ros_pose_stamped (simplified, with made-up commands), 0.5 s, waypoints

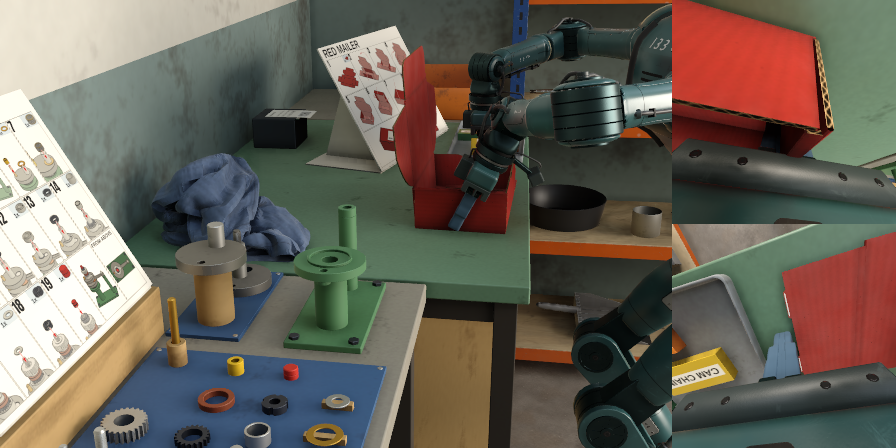R 430 -222 12, 0 0 -100, 3 100 0, 0. L 444 187 18, 44 -1 -90, 2 100 0, 9. Base. Camera 310 1572 523, 23 -91 -34, -97 -24 -3
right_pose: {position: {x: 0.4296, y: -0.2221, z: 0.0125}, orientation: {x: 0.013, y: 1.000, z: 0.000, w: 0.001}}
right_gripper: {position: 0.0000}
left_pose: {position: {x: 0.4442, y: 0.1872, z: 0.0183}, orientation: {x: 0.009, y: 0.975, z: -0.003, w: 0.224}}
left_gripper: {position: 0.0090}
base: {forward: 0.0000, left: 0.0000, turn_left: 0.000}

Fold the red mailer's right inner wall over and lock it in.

right_pose: {position: {x: 0.4308, y: -0.2133, z: 0.0131}, orientation: {x: 0.013, y: 1.000, z: 0.000, w: 0.000}}
left_pose: {position: {x: 0.4459, y: 0.1896, z: 0.0084}, orientation: {x: 0.009, y: 0.972, z: -0.002, w: 0.233}}
left_gripper: {position: 0.0046}
